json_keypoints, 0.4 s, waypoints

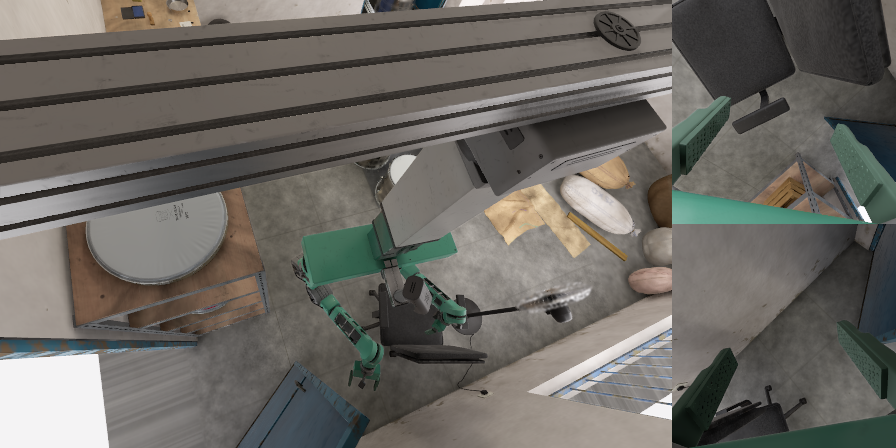R 516 -111 1145, 58 -11 -81, -39 -91 -15, 104. L 354 350 1072, 12 -2 -99, 57 -81 9, 104. Base. Camera 246 -459 2673, -30 25 -92, 24 95 18
{"right": {"points": [446.4, -98.1, 1241.8, 539.9, -55.2, 1154.4, 492.1, -167.5, 1135.4]}, "left": {"points": [339.0, 352.8, 1191.3, 389.5, 299.9, 1077.8, 318.3, 400.8, 1066.8]}, "base": [0.0, 0.0, 0.000]}

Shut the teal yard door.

{"right": {"points": [445.9, -98.0, 1241.6, 539.4, -55.0, 1154.3, 491.6, -167.3, 1135.2]}, "left": {"points": [338.5, 353.0, 1191.4, 389.0, 300.1, 1077.8, 317.9, 401.1, 1066.9]}, "base": [26.8, 7.5, 0.019]}
